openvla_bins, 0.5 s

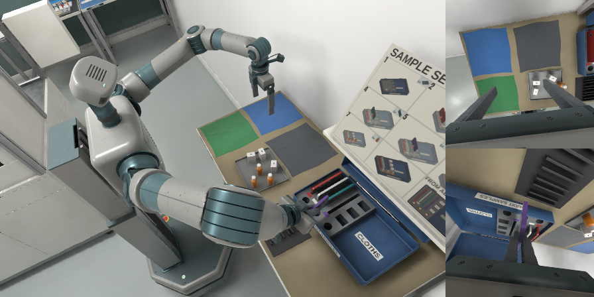R 329 221 968, 67 7 74, -59 -56 58, 9. L 178 -201 1176, 18 62 77, 40 67 -63, 128. Base. Camera 1078, -18 -62 -77

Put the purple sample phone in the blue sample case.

176 113 140 133 142 146 0 128 128 128 128 128 128 255 128 128 128
